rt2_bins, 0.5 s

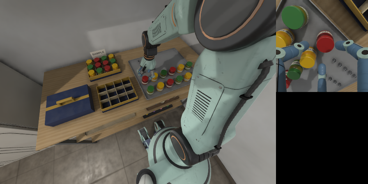R 396 -32 927, -1 0 -100, 98 20 -1, 59, tips 0 -37 147, 32 19 147, -32 19 147. Base. Camera 37 185 1433, 44 -19 -88, -39 -92 0

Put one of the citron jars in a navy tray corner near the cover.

0 130 89 127 128 129 58 151 128 128 128 128 128 128 128 128 128 128 128 128
